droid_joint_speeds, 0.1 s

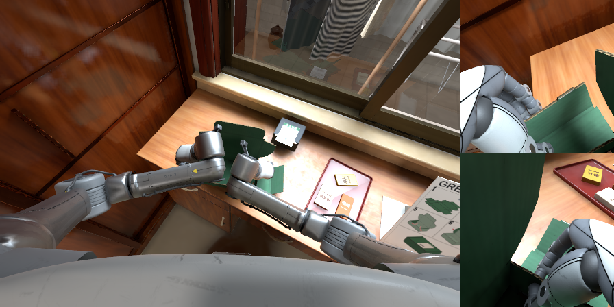R joints 18 12 -59 85 -9 -97 156, 533 -98 34, 38 20 -90, 7 -98 -19, 0, tips 18 43 122, 20 56 122, 7 48 68, -11 46 60. L joints 30 27 -68 106 15 -115 151, 515 157 117, 13 -10 -99, -21 -98 7, 24, tips 15 -32 134, 25 -73 135, 7 -71 135, -12 -71 132. Torso joints 932. Base. Head 2 58. Camera 122 3 816, 53 2 -85, 4 -100 0

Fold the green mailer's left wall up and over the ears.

[0.00, 0.00, 0.00, 0.00, 0.00, 0.00, 0.00, 1.00, 0.000, 0.000, 0.000, 0.000, 0.000, 0.000, 0.000, 0.000, 0.000, 0.000, 0.000, 0.000, -0.09, 0.29, 0.32, 0.44, 0.22, 0.12, -0.20, 0.78, 0.000, 0.000, 0.000, 0.000, 0.000, 0.000, 0.000, 0.000, 0.000, 0.000, 0.000, 0.000, 0.001, 0.000, 0.000, 0.00, 0.00, 0.00]
